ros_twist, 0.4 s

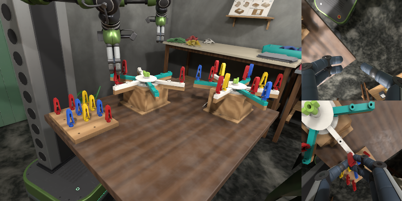R 363 -63 164, 9 -3 -100, 63 -77 8, 0, tips 0 -11 144, 12 11 146, -12 1 143. L 303 441 206, 0 0 -100, -47 88 0, 37, tips 0 28 130, 12 -27 131, -12 -26 131. Base. Camera 770 -590 354, -40 82 -42, 89 46 5

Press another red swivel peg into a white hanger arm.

right_twist: {linear: {x: -0.003, y: 0.003, z: -0.003}, angular: {x: 0.00, y: 0.00, z: 0.00}}
right_gripper: {position: 0.000}
right_thumb: {thumb_x: 0.000, thumb_y: 0.039, thumb_z: -0.023}
right_index: {index_x: 0.000, index_y: -0.032, index_z: -0.018}
right_middle: {middle_x: 0.000, middle_y: -0.030, middle_z: -0.016}
left_twist: {linear: {x: 0.000, y: 0.000, z: 0.000}, angular: {x: 0.00, y: 0.00, z: 0.00}}
left_gripper: {position: 0.038}
left_thumb: {thumb_x: 0.000, thumb_y: 0.000, thumb_z: 0.000}
left_index: {index_x: 0.000, index_y: 0.000, index_z: 0.000}
left_middle: {middle_x: 0.000, middle_y: 0.000, middle_z: 0.000}
cmd_vel: {linear: {x: 0.000, y: 0.000}, angular: {z: 0.000}}
